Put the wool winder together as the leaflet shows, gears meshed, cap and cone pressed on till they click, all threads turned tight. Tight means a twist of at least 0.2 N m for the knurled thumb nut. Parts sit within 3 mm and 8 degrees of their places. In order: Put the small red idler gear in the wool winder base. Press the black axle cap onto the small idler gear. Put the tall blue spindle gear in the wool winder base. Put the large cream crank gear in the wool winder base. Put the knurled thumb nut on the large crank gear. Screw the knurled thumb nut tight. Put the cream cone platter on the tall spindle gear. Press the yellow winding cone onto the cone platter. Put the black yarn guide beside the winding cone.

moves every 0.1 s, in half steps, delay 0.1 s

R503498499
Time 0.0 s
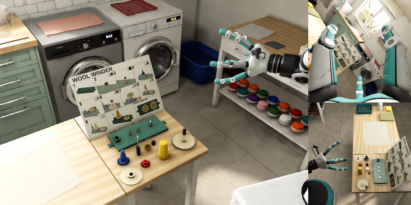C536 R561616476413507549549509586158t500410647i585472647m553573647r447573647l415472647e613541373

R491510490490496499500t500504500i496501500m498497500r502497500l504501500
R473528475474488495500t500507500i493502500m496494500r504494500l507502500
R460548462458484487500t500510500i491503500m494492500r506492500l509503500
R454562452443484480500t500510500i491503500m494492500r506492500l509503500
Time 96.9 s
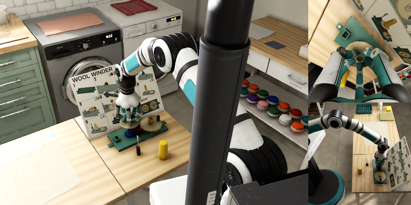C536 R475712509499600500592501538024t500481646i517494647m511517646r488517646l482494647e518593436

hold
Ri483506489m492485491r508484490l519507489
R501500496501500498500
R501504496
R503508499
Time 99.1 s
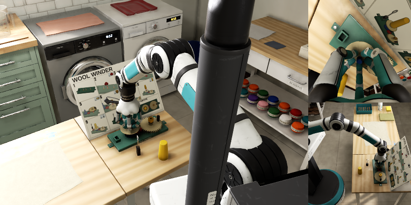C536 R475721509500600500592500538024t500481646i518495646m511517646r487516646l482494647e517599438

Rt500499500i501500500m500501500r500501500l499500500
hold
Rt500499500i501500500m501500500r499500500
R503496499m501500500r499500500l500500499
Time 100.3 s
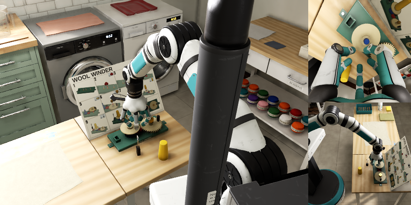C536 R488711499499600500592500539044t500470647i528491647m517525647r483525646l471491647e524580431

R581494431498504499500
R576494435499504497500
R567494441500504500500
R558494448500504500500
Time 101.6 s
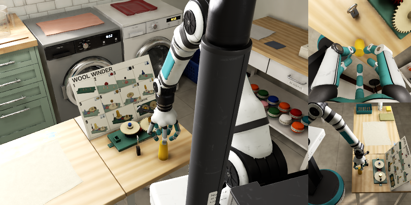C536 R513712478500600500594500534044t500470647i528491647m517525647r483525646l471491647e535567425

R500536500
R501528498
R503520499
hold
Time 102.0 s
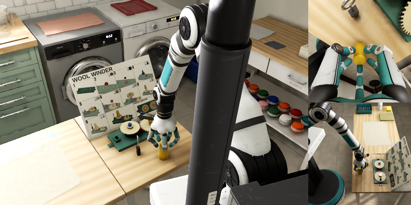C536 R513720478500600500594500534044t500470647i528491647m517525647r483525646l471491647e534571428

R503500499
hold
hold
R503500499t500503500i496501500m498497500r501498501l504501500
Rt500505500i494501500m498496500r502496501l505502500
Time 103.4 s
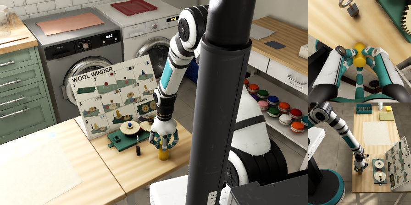C536 R513721478500600500594500534029t500478646i521493647m513518646r487519646l478493647e533572428

R499458502500502500500
R481444517500504500500
R460442537
R438448555
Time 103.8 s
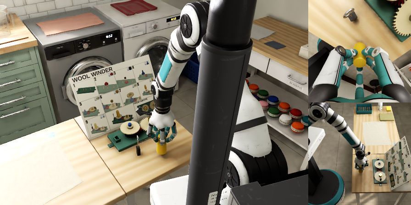C536 R508710482500600500595500532029t500478646i521493647m513518646r486519646l478493647e533568424

R426458565
R421464568
R424466566
R433468559
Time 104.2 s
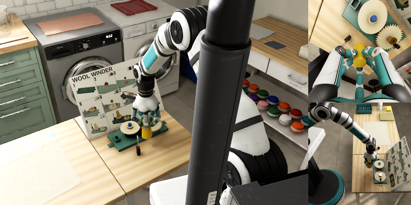C536 R490702497500600499595500532029t500478646i521493647m513518646r486519646l478493647e527574428

R440472551
R449476543502502501500
R457482538
R471492528
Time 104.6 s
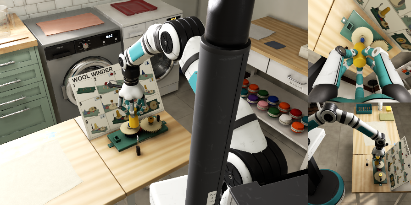C536 R478697507500600500595500531029t500478646i521493647m513518646r486519646l478493647e522582431

R484502516499502502500
R494502506
R499498502502500501500
R503498499
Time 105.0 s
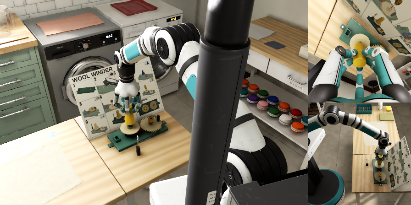C536 R475698509500600500595500531029t500478646i521493647m513518646r486519646l478493647e520585432

hold
hold
R501500498i480506489
R501504498
R501508498
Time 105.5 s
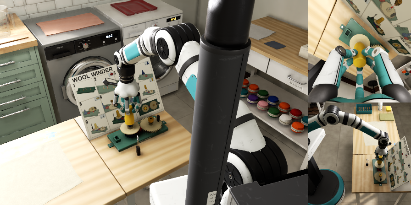C536 R475699509500600500595500531029t500478646i521493647m513518646r486519646l478493647e520586432

R503508499
R503508499
R503508499
R503508499
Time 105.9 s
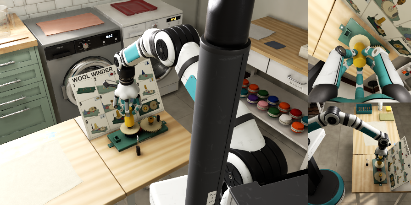C536 R475701509500600500595500531029t500478646i521493647m513518646r486519646l478493647e520587433

R503508499
R503508499
R503508499
R503508499
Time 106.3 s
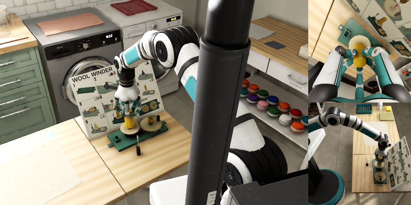C536 R475703510500600500595500531029t500478646i521493647m513518646r486519646l478493647e519588434

R503512497
R503516497
R503522497
R503524497
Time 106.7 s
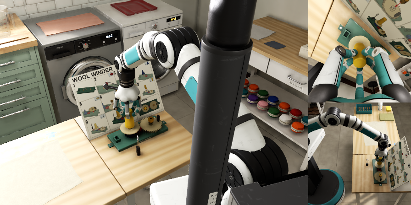C536 R475704510500600501595500531029t500478646i521493647m513518646r487519646l479493646e519589434

hold
R504522495
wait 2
R504510495t500508496i487504493m493490494r507490494l513504494
R504498495t500502499i497501499m498498499r502497499l503501499
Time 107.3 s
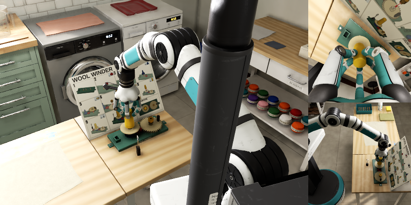C536 R475704510500600500595500531029t500478646i521493647m513518646r487519646l478493646e519589434

R503498497t500499500i501500500m500501500r500501500l499500500
R503498497
Rt500499500m500500499r500500499
R503498497i501500500m501500500r500500499l500500499
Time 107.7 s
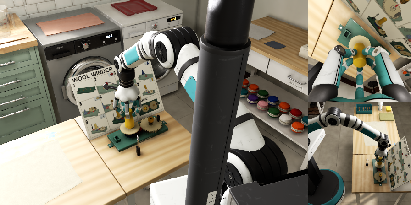C536 R475703509500600500595500531033t500476646i523493647m514520646r486520646l477493647e519588434

Rt500496500i503499500m502503500r498502500l497499500
R503492499t500495500i507497499m503505500r497504500l494498500
R503468499501502498500i506498499m503504500l495498500
R503444492502502494500i504499499l497499500
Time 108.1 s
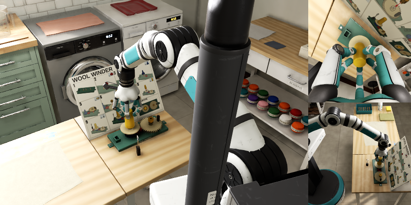C536 R475701509501600500595499530042t500471646i528491646m517524646r483523646l472491646e520587433

R507442468503502491500i501500500
R514460441503502486500
R518500426503502486500
R518540417502500488500
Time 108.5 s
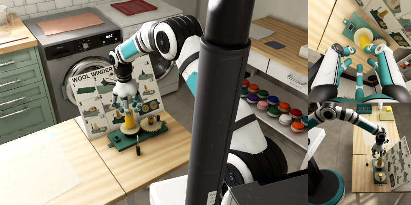C536 R477694499509600503595490529044t500471646i529491646m518524646r482524646l472491646e520576425

R518554424501500490500
R515546433503500492500
R513538445502498494500
R509528456501498496500
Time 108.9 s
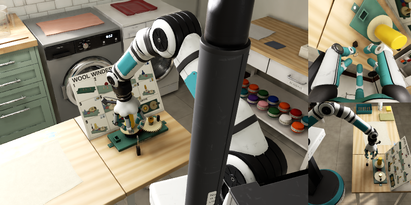C536 R481705484515599505594484529044t500471646i529491646m518524646r482524646l472491646e517574421

R507514475
hold
R503498499
hold
R503502499t500501500i499500500m500499500r500499500l501500500
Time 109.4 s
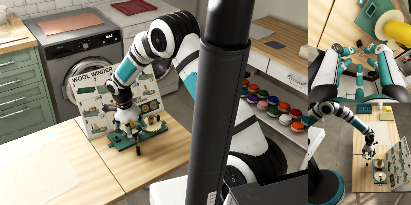C536 R481707481516599505594483529044t500471646i529491646m518524646r482524646l472491646e516573420

R506526500t500499500m500500501r500500501
R512550502t500503499i494502498m497496498r503496498l506502498
R514562503t500500501i499500500m499500500r501500500l501500500
R514562503500500500500t500499500m499499500r501499500
